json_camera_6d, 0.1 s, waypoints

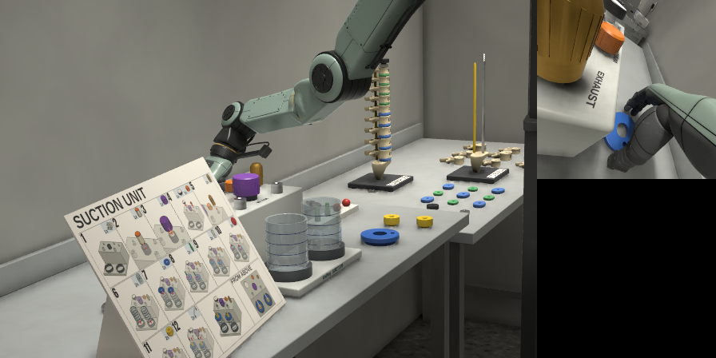R -134 117 1979, 5 97 22, -77 17 -62, 94, tips 20 0 149, 31 112 150, 8 113 150, -13 48 80. Base. Camera 568, -4 -98 -22
{"arm": {"position": [-0.134, 0.117, 1.979], "rotation": [0.638, 0.140, -0.757, -0.769, 0.173, -0.616], "gripper": 0.094, "thumb": [0.020, 0.000, 0.149], "index": [0.031, 0.112, 0.150], "middle": [0.008, 0.113, 0.150], "ring": [-0.013, 0.048, 0.080]}, "base": [0.000, 0.000, 0.000]}

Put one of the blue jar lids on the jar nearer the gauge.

{"arm": {"position": [-0.134, 0.128, 1.982], "rotation": [0.631, 0.144, -0.763, -0.775, 0.172, -0.608], "gripper": 0.093, "thumb": [0.020, 0.000, 0.149], "index": [0.031, 0.113, 0.150], "middle": [0.008, 0.112, 0.150], "ring": [-0.013, 0.048, 0.080]}, "base": [0.000, 0.000, 0.000]}
